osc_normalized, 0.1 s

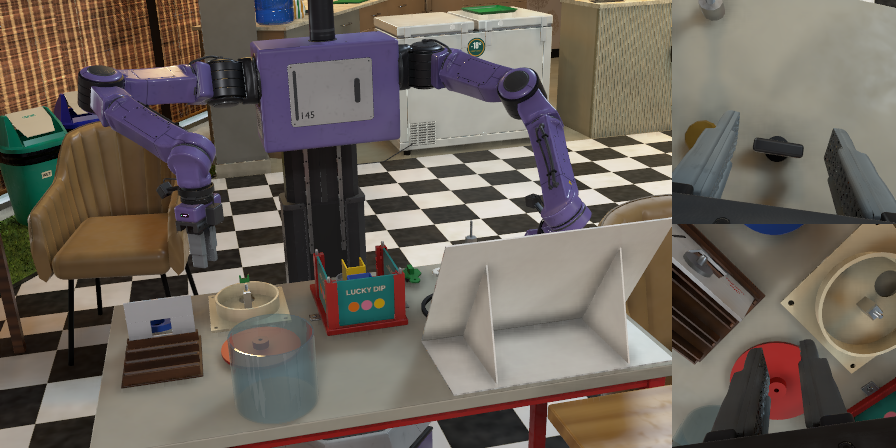R 460 -335 169, 1 1 -100, -83 56 0, 26. L 475 363 60, -61 1 -79, 1 100 0, 67. Base. Camera 1896 -327 770, -92 17 -36, 20 98 -5

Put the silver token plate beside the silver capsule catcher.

[0.016, -0.108, -0.011, -0.004, 0.001, 0.114, 0.44, 0.000, 0.000, 0.000, 0.000, 0.000, 0.000, -0.42, 0.000, 0.000, 0.000]
